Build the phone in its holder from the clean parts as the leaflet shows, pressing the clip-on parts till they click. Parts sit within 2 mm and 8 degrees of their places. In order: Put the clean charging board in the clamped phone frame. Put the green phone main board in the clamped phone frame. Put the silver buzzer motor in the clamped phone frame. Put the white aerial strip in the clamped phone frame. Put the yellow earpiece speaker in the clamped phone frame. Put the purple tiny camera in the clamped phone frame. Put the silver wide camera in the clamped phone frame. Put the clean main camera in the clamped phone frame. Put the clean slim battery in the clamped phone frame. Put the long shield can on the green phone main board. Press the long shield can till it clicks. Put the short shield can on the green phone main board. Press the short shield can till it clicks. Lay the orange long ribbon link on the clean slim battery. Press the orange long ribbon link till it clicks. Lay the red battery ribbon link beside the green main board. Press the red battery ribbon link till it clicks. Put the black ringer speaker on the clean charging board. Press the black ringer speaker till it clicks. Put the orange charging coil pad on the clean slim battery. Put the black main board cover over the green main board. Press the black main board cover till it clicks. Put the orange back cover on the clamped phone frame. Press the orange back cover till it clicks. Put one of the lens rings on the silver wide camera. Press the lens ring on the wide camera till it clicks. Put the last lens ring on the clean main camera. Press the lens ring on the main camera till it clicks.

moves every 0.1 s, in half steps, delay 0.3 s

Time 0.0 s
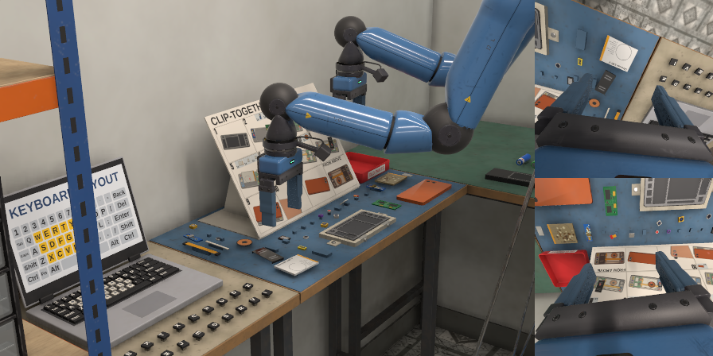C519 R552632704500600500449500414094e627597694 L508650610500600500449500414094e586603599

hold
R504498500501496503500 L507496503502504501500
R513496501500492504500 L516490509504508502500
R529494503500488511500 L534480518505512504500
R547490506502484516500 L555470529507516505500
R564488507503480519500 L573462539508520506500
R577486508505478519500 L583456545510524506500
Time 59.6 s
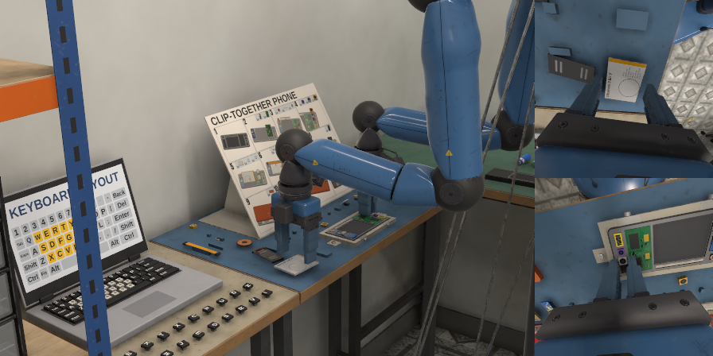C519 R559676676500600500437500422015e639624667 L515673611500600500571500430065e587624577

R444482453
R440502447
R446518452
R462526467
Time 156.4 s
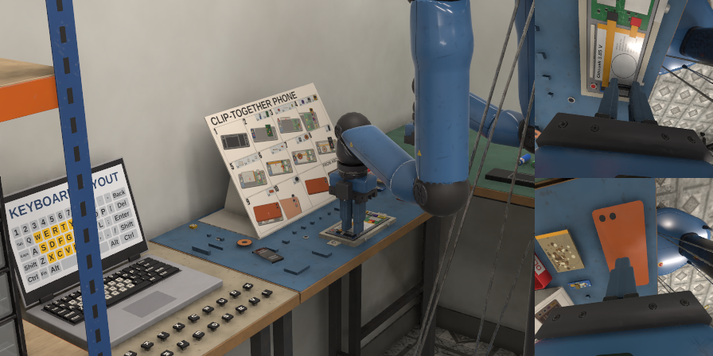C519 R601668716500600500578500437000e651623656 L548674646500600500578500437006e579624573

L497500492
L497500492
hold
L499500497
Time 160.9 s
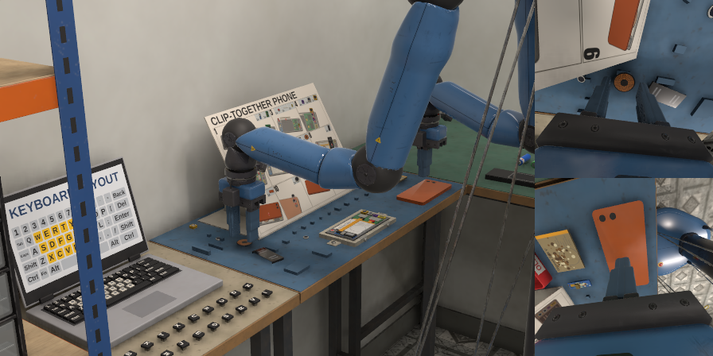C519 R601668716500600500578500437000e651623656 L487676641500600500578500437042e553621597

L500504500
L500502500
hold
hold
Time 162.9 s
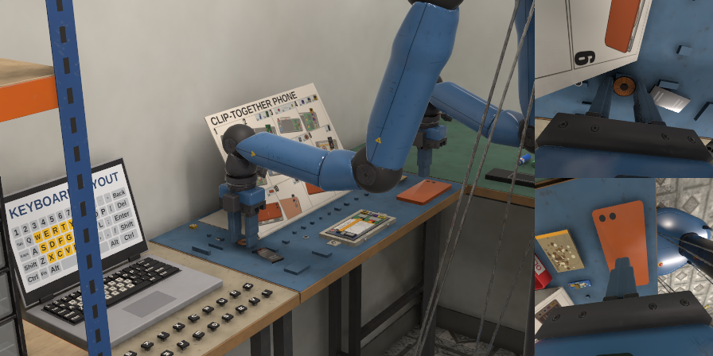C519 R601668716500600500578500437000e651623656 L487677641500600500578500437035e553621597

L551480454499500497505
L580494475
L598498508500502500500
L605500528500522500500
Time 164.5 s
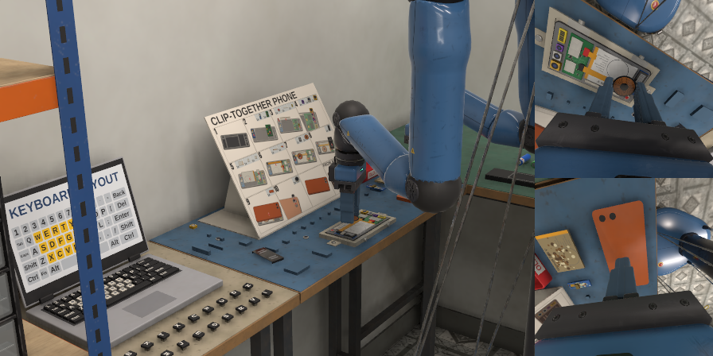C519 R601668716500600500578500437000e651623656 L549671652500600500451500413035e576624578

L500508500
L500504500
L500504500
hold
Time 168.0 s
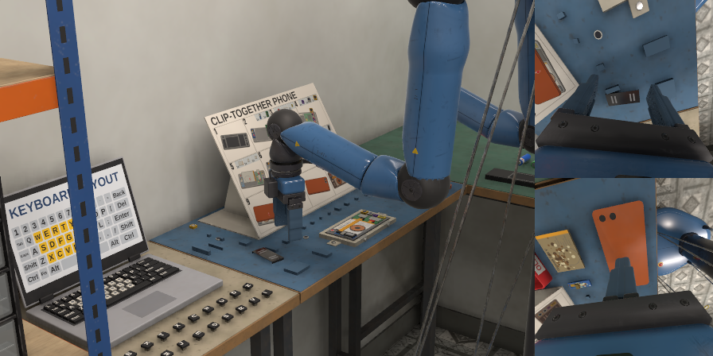C519 R601668716500600500578500437000e651623656 L506669630501600500543500410077e570624586

hold
hold
L500500500
hold
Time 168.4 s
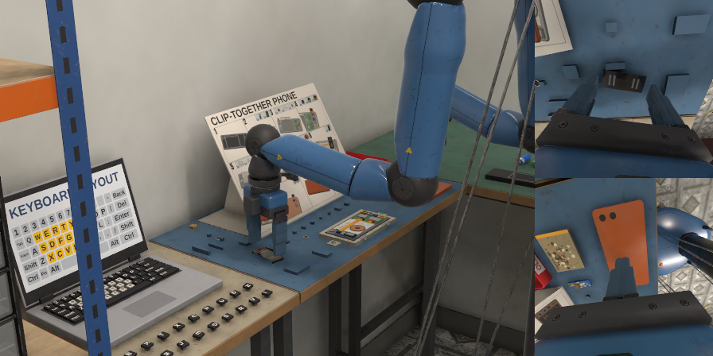C519 R601668716500600500578500437000e651623656 L500675627501600499562499421077e568624587

hold
L500504500
L502508501502500501500
L502514501
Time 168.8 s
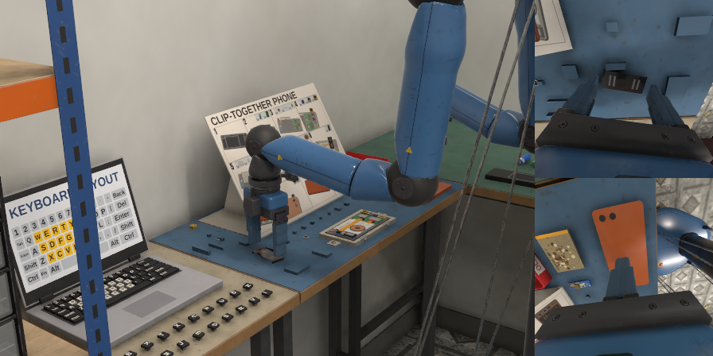C519 R601668716500600500578500437000e651623656 L500675627500600499562499421077e568624586

L500516500
L500514500
L500510500
L500506500
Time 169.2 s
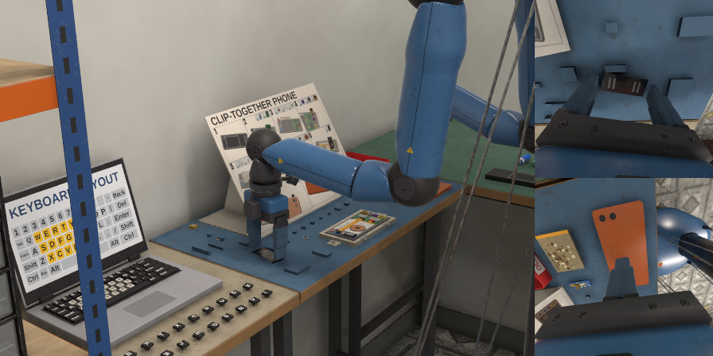C519 R601668716500600500578500437000e651623656 L500678627500600500562500421077e569624586

hold
hold
hold
R503506503500500500540 L500500500500500500489
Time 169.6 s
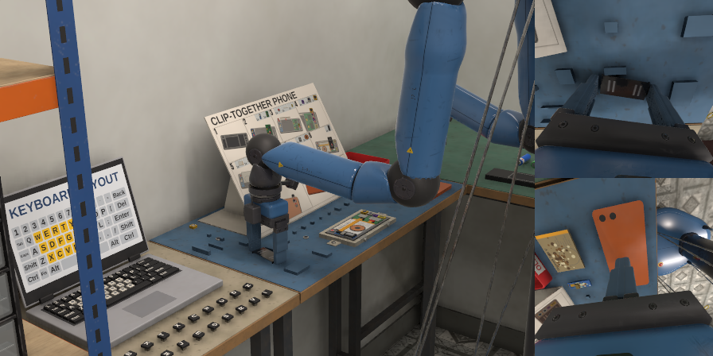C519 R601668716500600500578500437000e651623656 L500679627500600500562500421077e569624586

R508514506500500500540
R511522509500500500540
R513528510500500500540
R510526506500500500540
R505518504500500500540 L503496499
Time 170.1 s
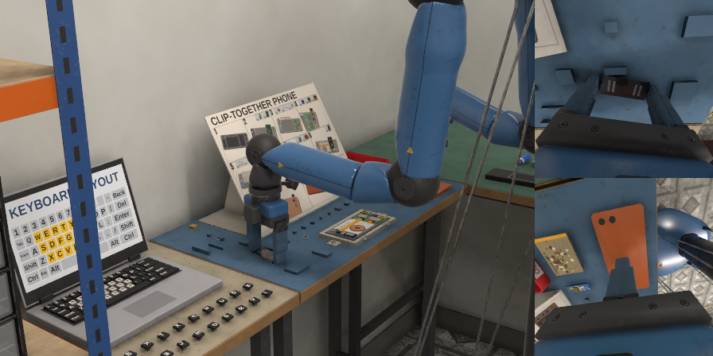C519 R602670716500600500578500437000e651623655 L500679627500600500562500421070e569624586

R502510501500500500540 L501484498500500500495
R500502500502500501540 L504468502
R500498500500500500530 L522452515500496500500
R500498500500500500500 L543446531500494500500
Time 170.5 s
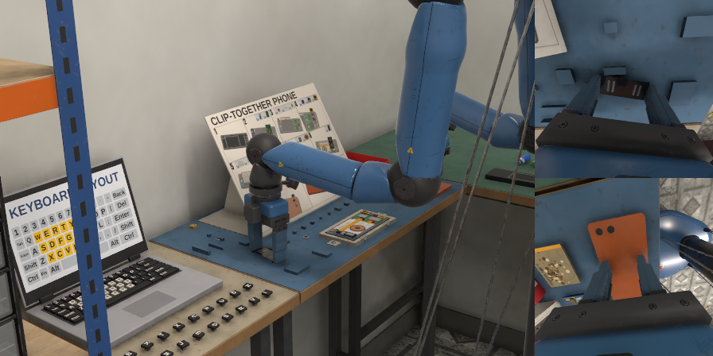C519 R604675718500600499578499437055e651623654 L500678627500600500561500421070e569624586

L571464549498492499500
L591486562499492497500
L600498567501490498500
L601500570503488499500
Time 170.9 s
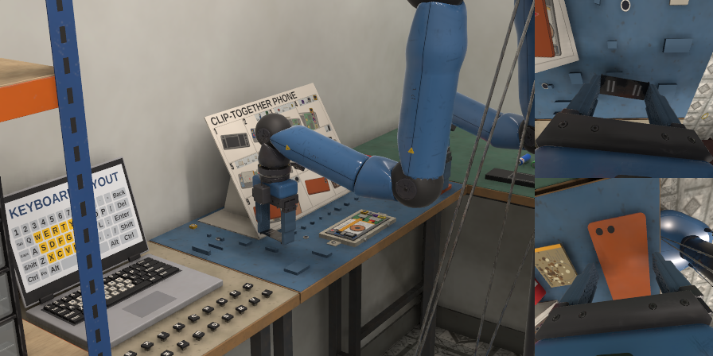C519 R603675718500600500578500437085e651623654 L509668633499600500565500424070e571624585

L599500569503488499500
L599502569501490498500
L599502569501490498500
L599504569501490498500
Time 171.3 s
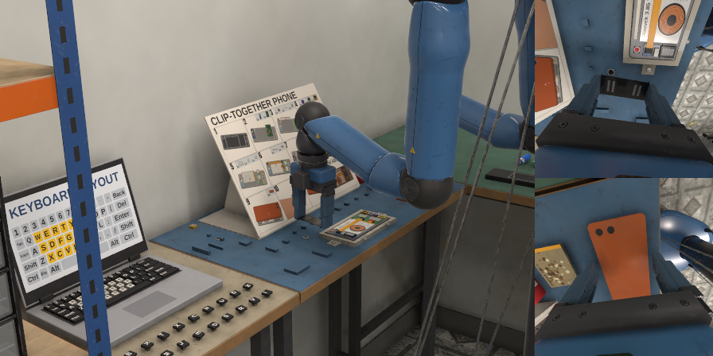C519 R604675718500600500578500437085e651623654 L531668648499600500571500429070e574625583

L592510566501490498500
L580516557501492498500
L551524534503494499500
L520530515
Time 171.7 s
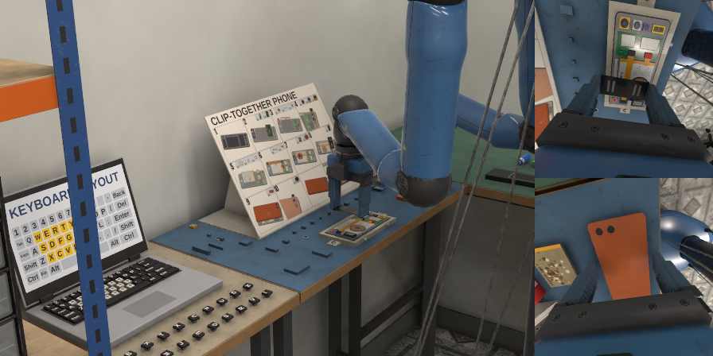C519 R603675718500600500578500437085e651623654 L552669663500600499576500435070e573624588

L503524503
L500512500500500500500
L500506500
hold
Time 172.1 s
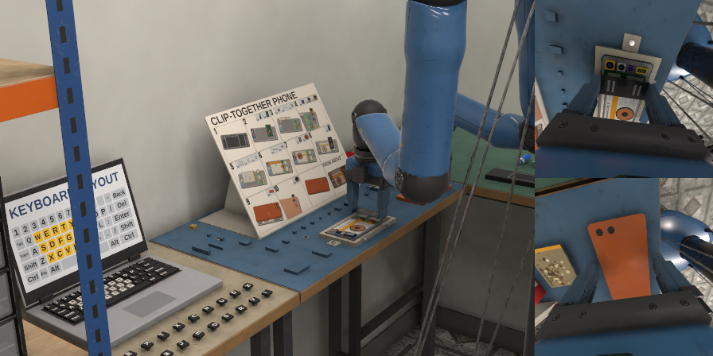C519 R604675718500600500578500437085e651623654 L559674668500600500578500437070e573624589

L500502500
hold
hold
L500500500
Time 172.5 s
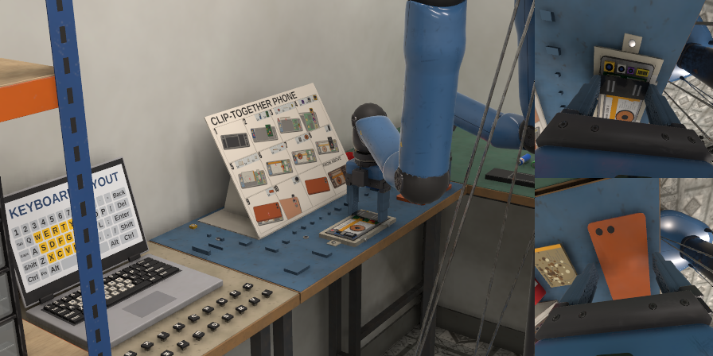C519 R603675718500600500578500437085e651623654 L559675668500600500578500437070e573624589

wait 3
L500500500
L500502500
L500504500
hold
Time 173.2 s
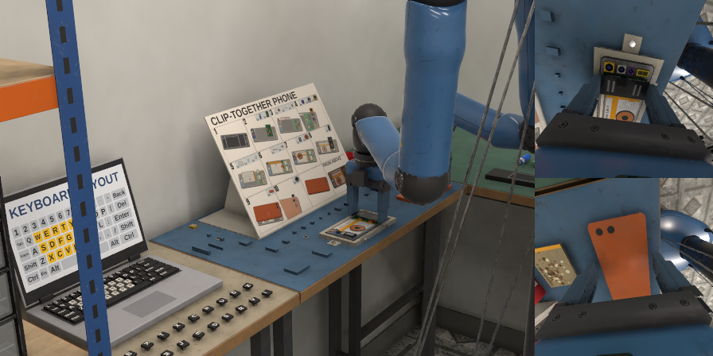C519 R603675718500600500578500437085e651623654 L559676668500600500578500437070e573624589

L500502500
hold
hold
R500504500 L500500500500500500510
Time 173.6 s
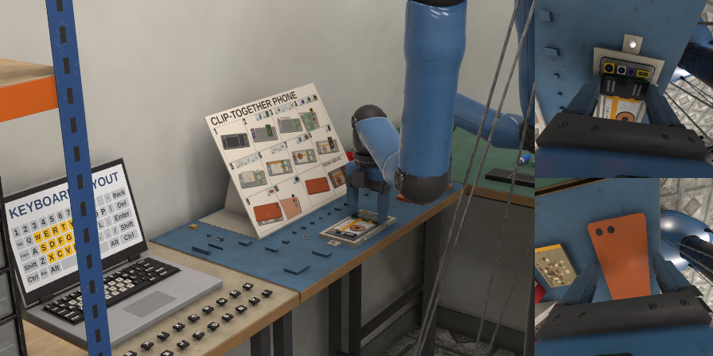C519 R603675718500600500578500437085e651623654 L559676668500600500578500437070e573624589

R500510500 L500500500500500500504
R500514500
R500518500
R501516498
R500510500
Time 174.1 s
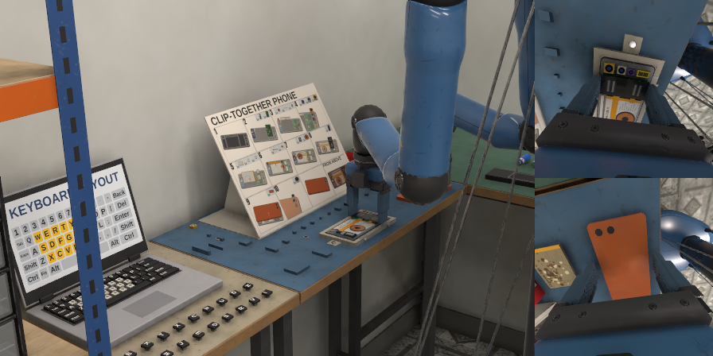C519 R603676718500600500578500437085e651623654 L559676668500600500578500437070e573624589

R500504500 L500496500
L500490500
L500488500
L500492500
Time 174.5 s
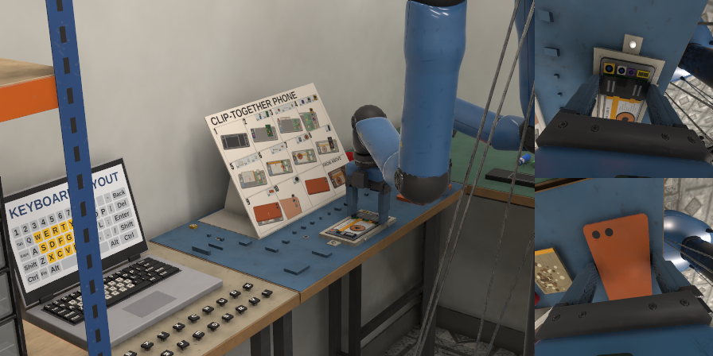C519 R603679718500600500578500437085e652623654 L559676668500600500578500437074e573624589

L500496500
hold
hold
L500500500498500499470
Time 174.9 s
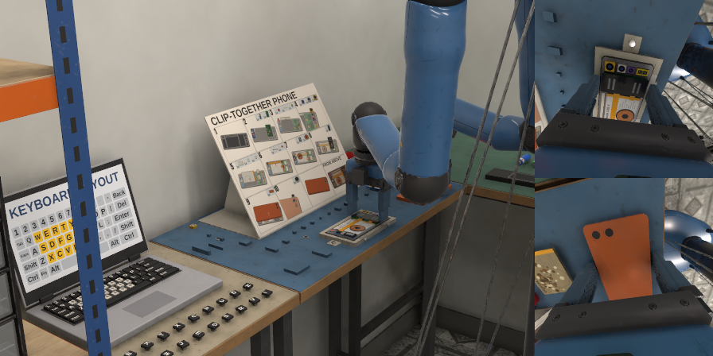C519 R603679718500600500578500437085e652623654 L559674668500600500578500437074e573624590

hold
hold
hold
hold
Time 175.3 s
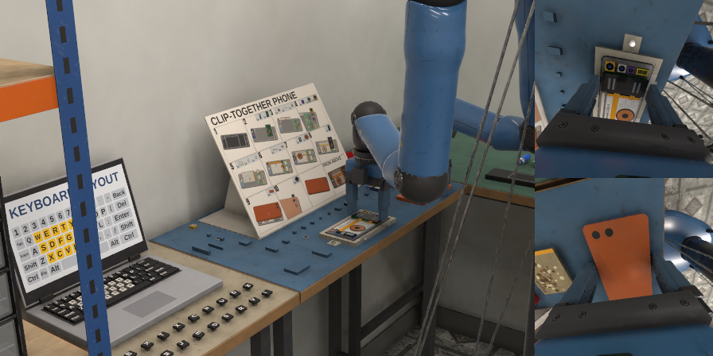C519 R604679718500600500578500437085e652623654 L559674668500600499578499437074e573624590

hold
hold
hold
L500502500
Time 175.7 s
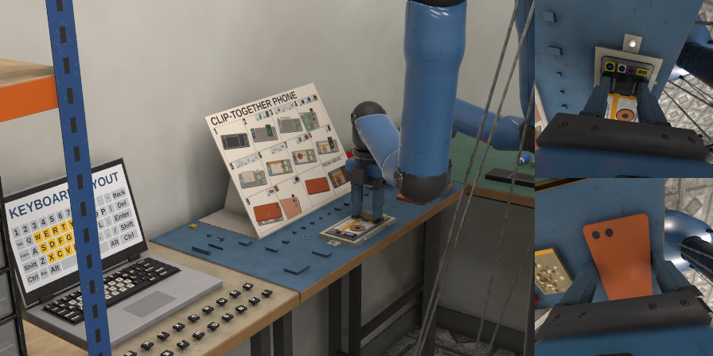C519 R604679718500600500578500437085e652623654 L559674668500600499578499437044e573624590

L500504500
L501506498
L503510499502500501500
L502512501
L500516500
L500522500
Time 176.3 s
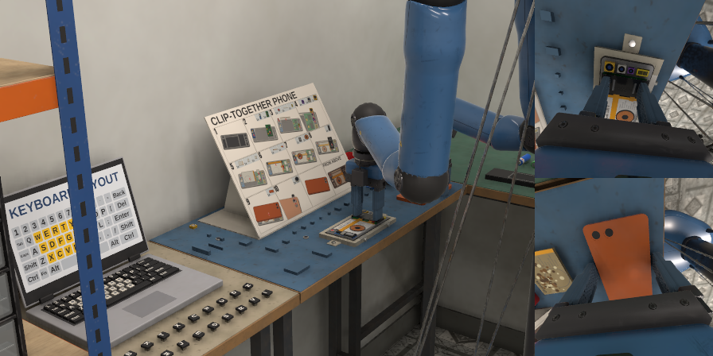C519 R603679718500600500578500437085e652623654 L559675668500600500578500437044e573624590

L502526501
L502528501
hold
hold
